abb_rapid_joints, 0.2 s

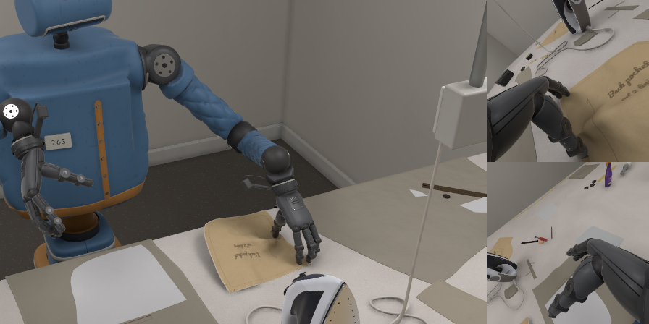R joints 85 42 -65 129 -128 93 -27, 519 -107 267, 43 69 -58, 60 -70 -39, 96, tips 17 -13 122, 29 106 124, 6 107 125, -18 107 121. L joints 22 42 -8 103 33 -76 21, 542 407 15, 0 0 -100, -99 -12 0, 96, tips 18 16 120, 28 -97 125, 6 -106 122, -17 -96 121. Torso joints 361. Camera 1659 -324 1022, -77 40 -50, 45 89 3
T_ROB_R: MoveAbsJ [84.6,42.4,-64.6,128.7,-128.3,93.1,-26.9], vmax, fine, tool0;
T_ROB_R: g_MoveTo 96.0;
T_ROB_R: Set_thumb [16.8,-12.7,121.9];
T_ROB_R: Set_index [29.1,105.9,123.5];
T_ROB_R: Set_middle [5.6,107.0,124.6];
T_ROB_R: Set_ring [-18.0,106.8,121.1];
T_ROB_L: MoveAbsJ [22.0,42.4,-7.6,102.8,33.0,-75.9,21.1], vmax, fine, tool0;
T_ROB_L: g_MoveTo 96.0;
T_ROB_L: Set_thumb [17.5,16.1,120.0];
T_ROB_L: Set_index [28.2,-97.4,124.7];
T_ROB_L: Set_middle [5.6,-106.2,122.0];
T_ROB_L: Set_ring [-17.0,-96.3,121.0];
Set_torso [361.4];

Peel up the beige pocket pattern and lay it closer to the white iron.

T_ROB_R: MoveAbsJ [84.5,42.4,-64.6,128.6,-128.3,93.1,-27.0], vmax, fine, tool0;
T_ROB_L: MoveAbsJ [22.0,42.4,-7.6,102.7,33.0,-76.0,21.1], vmax, fine, tool0;
T_ROB_L: g_MoveTo 62.2;
T_ROB_L: Set_thumb [17.5,-15.9,126.0];
T_ROB_L: Set_index [27.2,-85.4,126.7];
T_ROB_L: Set_middle [5.6,-92.2,125.0];
T_ROB_L: Set_ring [-17.0,-91.5,121.0];
